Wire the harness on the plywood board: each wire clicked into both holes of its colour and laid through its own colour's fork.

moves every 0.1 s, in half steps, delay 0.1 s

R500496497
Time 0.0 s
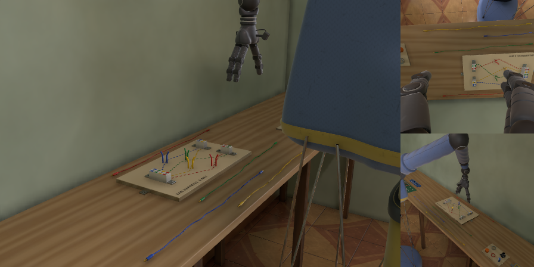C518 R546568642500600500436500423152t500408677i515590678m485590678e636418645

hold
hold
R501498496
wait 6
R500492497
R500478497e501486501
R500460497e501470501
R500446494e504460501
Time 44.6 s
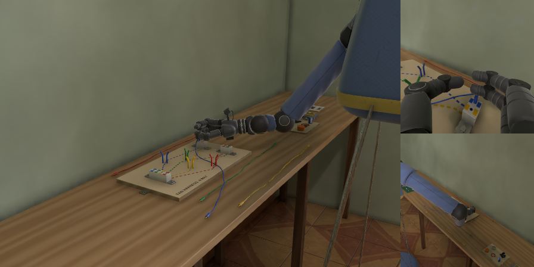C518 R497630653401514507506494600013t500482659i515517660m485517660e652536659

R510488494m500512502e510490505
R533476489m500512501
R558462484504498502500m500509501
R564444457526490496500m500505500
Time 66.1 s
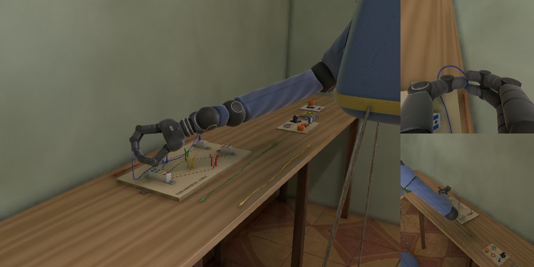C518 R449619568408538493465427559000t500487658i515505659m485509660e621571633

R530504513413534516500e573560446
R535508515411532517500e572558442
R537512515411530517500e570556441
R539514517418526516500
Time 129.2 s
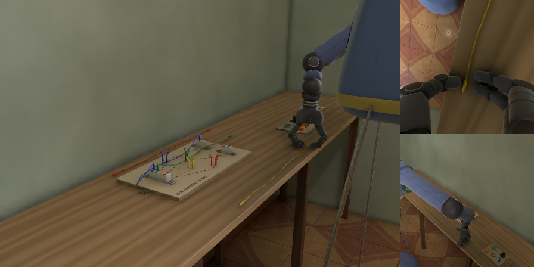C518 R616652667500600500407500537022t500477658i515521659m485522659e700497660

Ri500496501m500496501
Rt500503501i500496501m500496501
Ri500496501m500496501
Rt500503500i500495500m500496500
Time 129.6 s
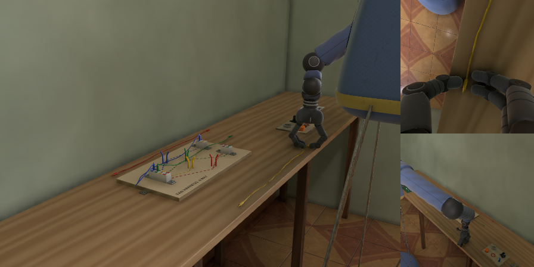C518 R616652667500600500407500537015t500480658i515517660m485518660e700497660

Rt500503500i500495500m500496500
Rt500504500i500495500m500496500
Ri500496501m500496501
Rt500503501i500496501m500496501
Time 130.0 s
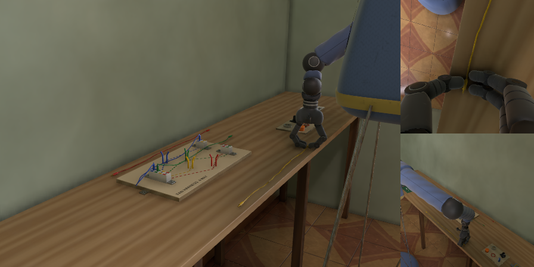C518 R616652667500600500407500537007t500483658i515512659m485514659e700497660

Rt500503501i500496501m500496501
Rt500504501i500496501m500496501
Rt500504501i500495501m500496501
Rt500499500i500495500m500500501
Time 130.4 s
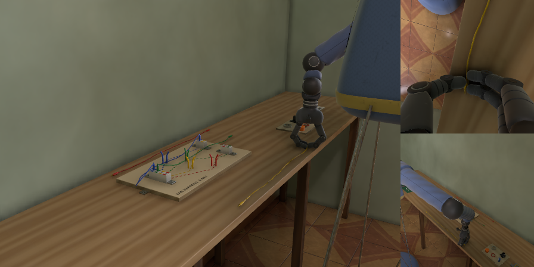C518 R616652667500600500407500537000t500487658i515508660m485510660e700497660

R503502497t500500499i500499500m500499500
R503496497t500503499i500498499m500497499
R503488497t500504499i500498499m500497499
R502474496
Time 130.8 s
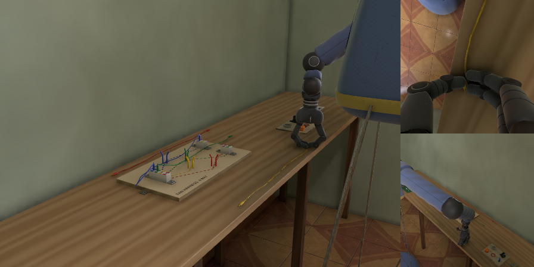C518 R616651667500600500407500537000t500487658i515506660m485509660e700496660

R500464497t500504498i500497498m500497498
R500454497m500496498
R500450497t500505497
R500464497i500496498
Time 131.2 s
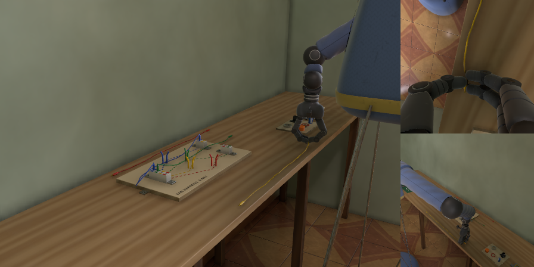C518 R616644667500600500407500537000t500487659i515506660m485509660e703493659

hold
Rm500495498
hold
hold
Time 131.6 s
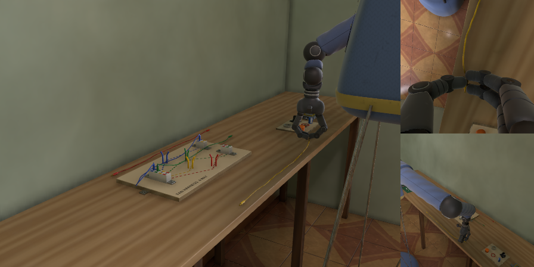C518 R616641667500600500407500537000t500487659i515505660m485509660e704492659

R500496497
R488488489500502503500
R467472475498508510500
R444454458494516521500
R427442445490522531500
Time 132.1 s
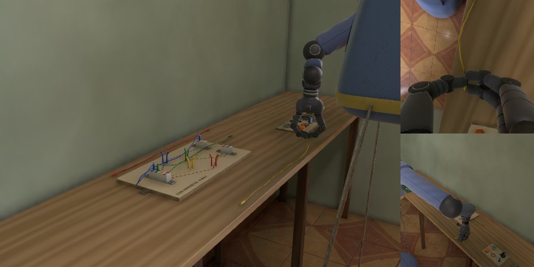C518 R613639665497600499408498539000t500487659i515505660m485509660e705491659

R416434438485528540500
R413434438481532548500
R413440444480534553500
R411448451478534557500
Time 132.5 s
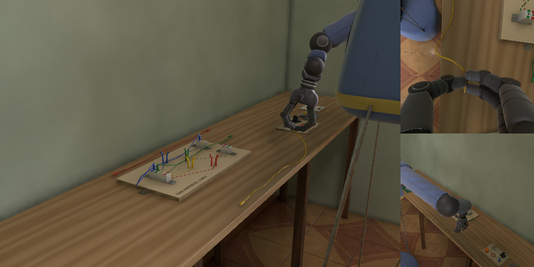C518 R596627653471595493421480557000t500487659i515505660m485509660e712484656

R406456460478536557500
R404466470478536557500
R398476481477536558500
R393486491477536558500
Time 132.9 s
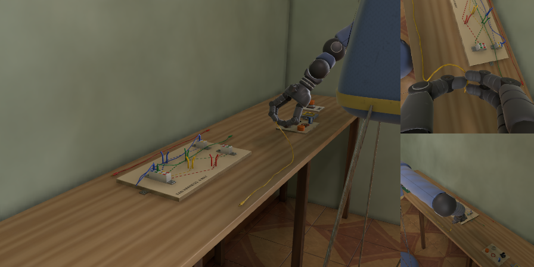C518 R575618645436576493449465578000t500487659i515505660m485509660e715482654

R388496500478538557500e439588522
R382504511477538555500e421610522
R377510518477538552500e408628517
R380516518479534545500e403638505
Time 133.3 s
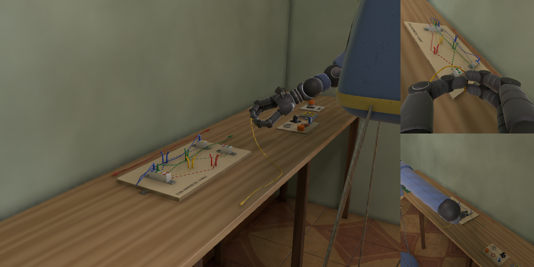C518 R551616646411546502485467593000t500487659i515505660m485509660e704499658

R380516521482532540500e401636497
R377516521482528534500e399630488
R386522519486522529500e402616483
R410528516492516518500
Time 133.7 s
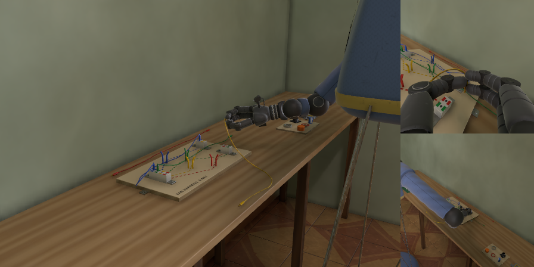C518 R525619651404521517513481597000t500487659i515505660m485509660e684525658

R431536513
R450542510500504503500
R467536505
R484518500500502500500
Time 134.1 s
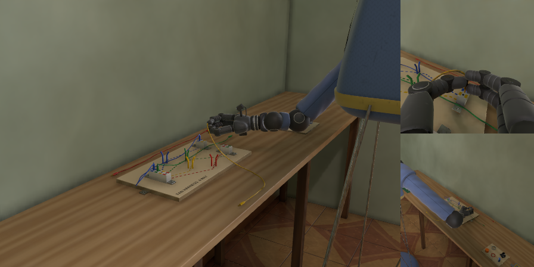C518 R509626655404514523521486597000t500487659i515505660m485509660e670540655

hold
hold
hold
hold
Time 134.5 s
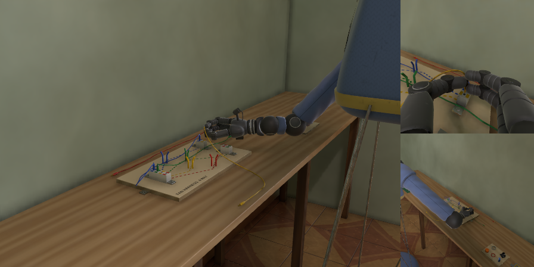C518 R507629655404514523521486597000t500487659i515505660m485509660e668543654

hold
hold
hold
R500496497
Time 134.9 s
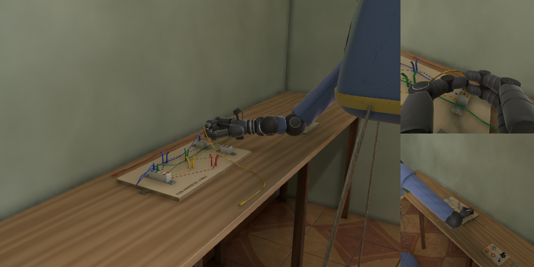C518 R507629655404514523521486597000t500487659i515505660m485509660e668543654

hold
R497502500
R494510500499500501500
R494512500
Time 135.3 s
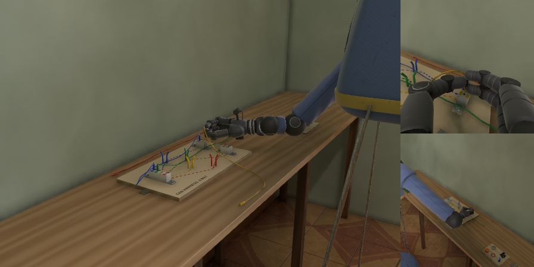C518 R507629655404514523521486597000t500487659i515505660m485509660e668543654

R494510500497500500500
R494508500
R494506500
R496504498e487506501
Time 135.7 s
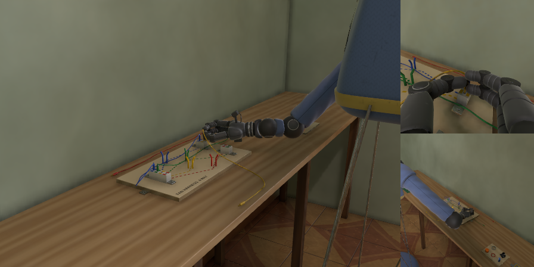C518 R506632656404514523521488597000t500487659i515505660m485509660e666545653

R496504498e487504501
R497502500
R500502497
R506502498
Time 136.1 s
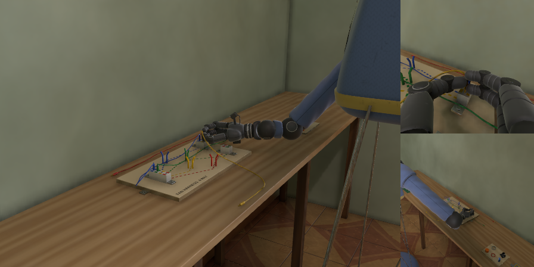C518 R505634656404514523521488597000t500487659i515505660m485509660e664545653

R513504497
R513506497
R507510496
hold
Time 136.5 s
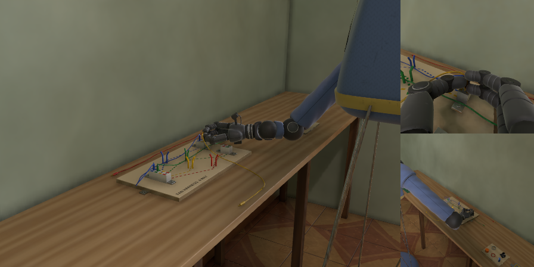C518 R506634656404514523521488597000t500487659i515504659m485509661e665546653

Rt500506497
hold
hold
R504504499t500508496i500497499m500493496
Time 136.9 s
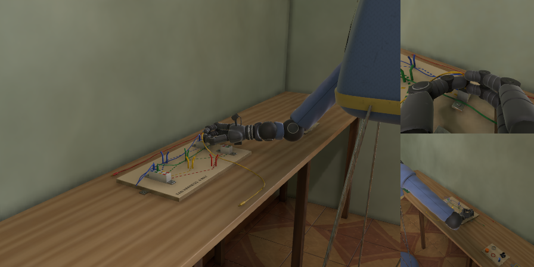C518 R506635656404514523521488597000t500487659i515504659m485509661e665546652

R504506499t500512493i500493497m500490494
R504508499t500515490i500490494m500487492
R504512499t500516489
R504514499m500486492
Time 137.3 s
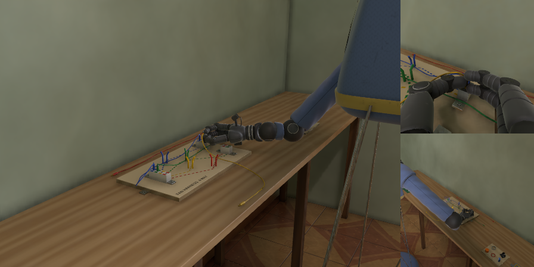C518 R506635656404514523521488597000t500487660i515503659m485509661e665547652

R504516499
hold
hold
R504506499t500514491i500493496m500488493
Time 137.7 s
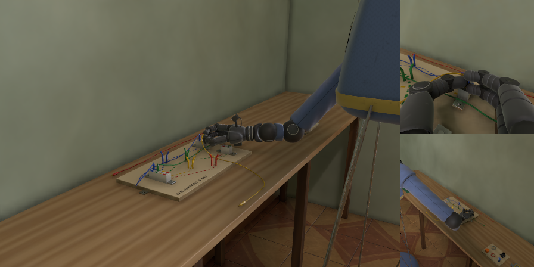C518 R506636656404513523521488597000t500488660i515502658m485509661e664547652

R504500499t500506495i500502499m500496496
Rt500497498i500511501m500505498
R506500498t500494499i500514502m500508499
R523496493499502501500t500493499i500514502m500509499
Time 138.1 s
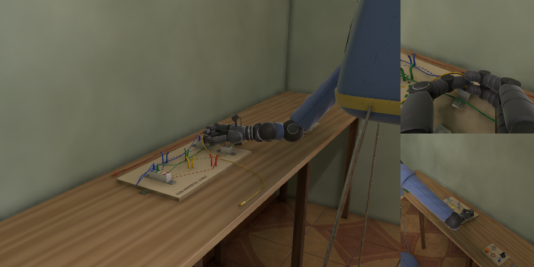C518 R506636656404514523521488597000t500487659i515505658m485510660e665547652

R535486488494502502500t500496500m500506500
R528466489491502502500t500499500i500503500m500502500e525476510
R509448492491500502500e515470514
R486452493491500502500i500499500e502478511
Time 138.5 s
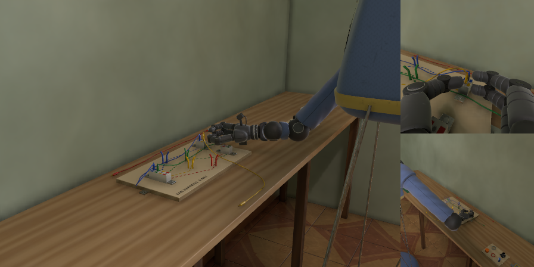C518 R511633655404514524523492597014t500481658i515518660m485518660e669544653

R469466495i500499500
R458484492
R458494492
R467498481
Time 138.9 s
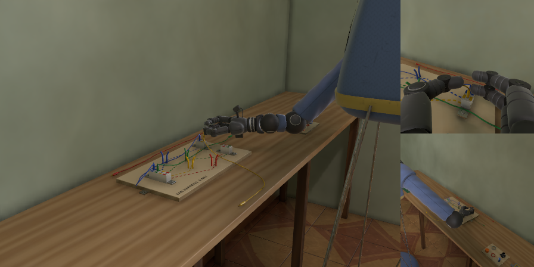C518 R506626654404514523523496597014t500481658i515518660m485518660e668542654

R480498472
R492498475
R498496489m500499500
hold
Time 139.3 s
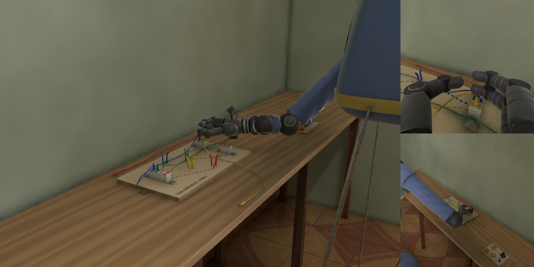C518 R501627650404514523523496597014t500481658i515517660m485518660e665545653

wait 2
Rm500499500
R500500497
R503502497m500499500
R503506497
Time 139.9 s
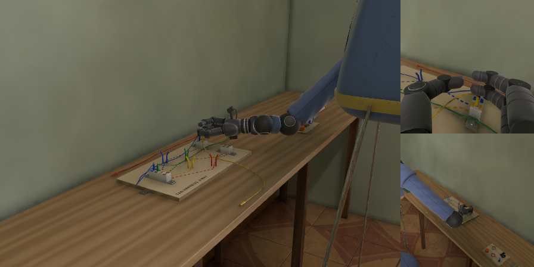C518 R501627650404514523523496597013t500481658i515517660m485517660e664545653

R503508497m500499500
R500508497
R503508497
R503512497
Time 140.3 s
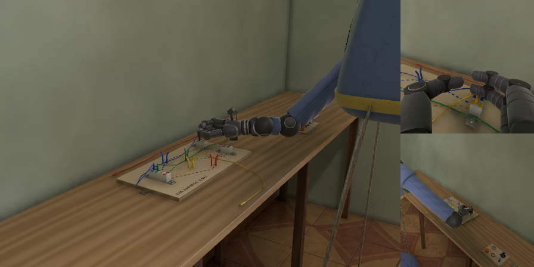C518 R501628650404514523523496597013t500481658i515517660m485516660e664546653

R504516499e492508497
R506522498m500502501e492508497
R506526498
R506528498m500504502
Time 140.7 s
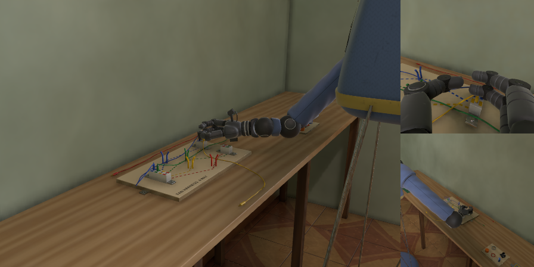C518 R501629650404514523523495597012t500481658i515517660m485514659e663546653

R507528499
R507528499496500501500m500505503
Rm500505503
Rm500504503
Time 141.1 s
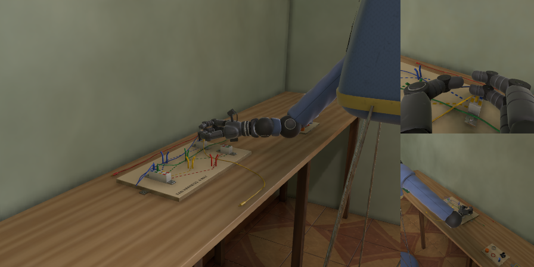C518 R501629651404514524523494597013t500482658i515517660m485516659e663546653

Rm500504502
hold
hold
hold
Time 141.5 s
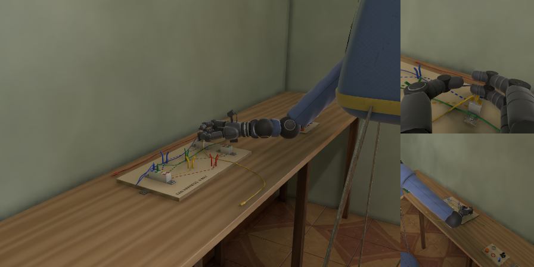C518 R501630651404514523523494597013t500482658i515517660m485517660e663547652

Rm500503501
hold
hold
hold
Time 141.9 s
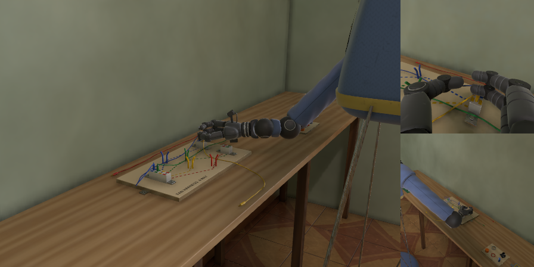C518 R501630651404514523523495597013t500482658i515517660m485517660e663547652

hold
R507500496t500494500i500506500m500509501
R513482494t500492500i500507500m500512500
R535470488499500501500m500512500
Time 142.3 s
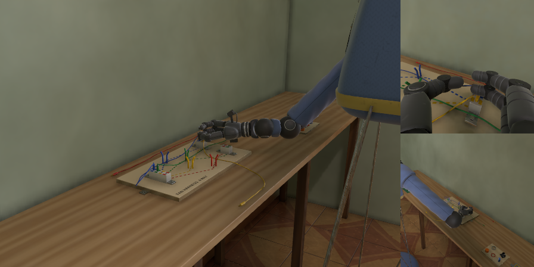C518 R501630650404514523523495597016t500480658i515518660m485519661e663546653

R561460475507498499500t500497500m500510499e549460513
R567442452529488488500m500502500
R555426432552480478500m500496499
R543428422570472470500m500495500
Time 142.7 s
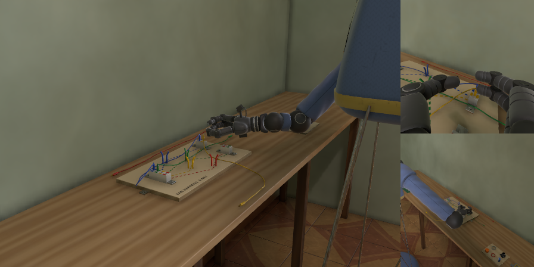C518 R511623646404517522519486597031t500474658i515524660m485530660e673538655

R536442417576466468500m500496500e537420523
R528460417577460466500e526430520
R522474416576458468500e516446515
R516486416574456469500e506458513
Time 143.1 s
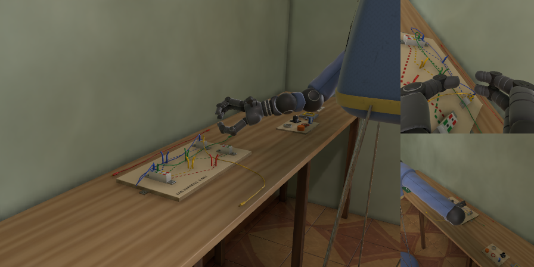C518 R519611629405530512490438578028t500474658i515524660m485525660e680523660

R512494417574452469500e495466512
R510498421573450470500e489470512
R510498424571448472500e484474512
R507498427568446472500e475476514
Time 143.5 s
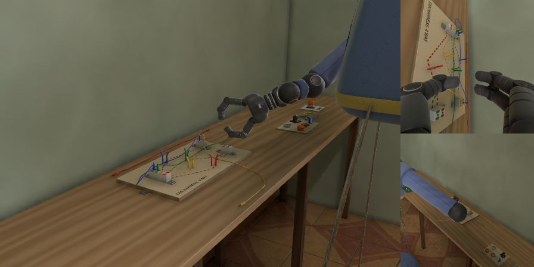C518 R523610612411546503456415528028t500474658i515524660m485525660e680516662

R507500427567442473500e465478515
R509500428564440473500
R507500430561438473500
R507504430558436472500
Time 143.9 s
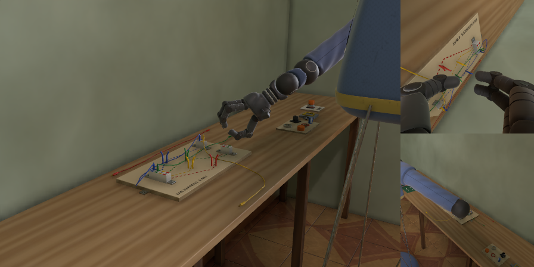C518 R525611598422563496442426466028t500474658i515524660m485525660e672513665

R506506431555434475500e405482517
R506508431553432475500e386480516
R504506429551430473500e366482512
R506508431547430472500e351484504
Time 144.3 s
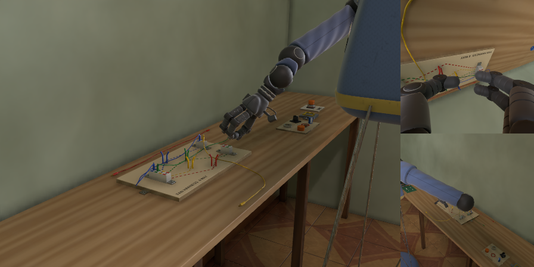C518 R527613583438578492460459418028t500474658i515524660m485525660e654511668

R506510431543430473500e339480496
R505512434538430474500e338480486
R505512434534432475500e342492472
R505514434531434475500
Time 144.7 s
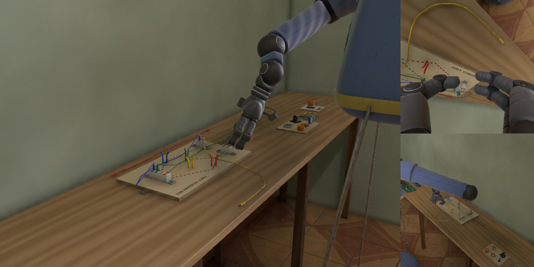C518 R528616569457590491504492400028t500474658i515524660m485525660e623508667

R506516431528432475500
R504518427526430475500
R505520424524432476500e343488434
R508522418521432476500e347492424
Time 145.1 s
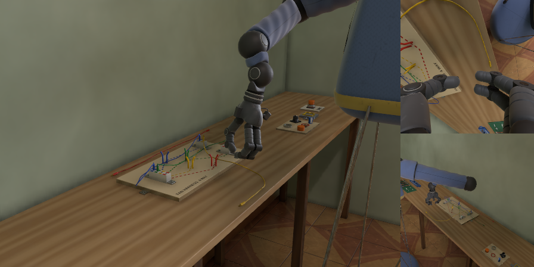C518 R530619556476597493551507414028t500474658i515524660m485525660e591507658

R508522413517432477500e359502414
R510526409514434477500e370510407
R508522421510448481500e390494418
R508514442505466488500e415470434
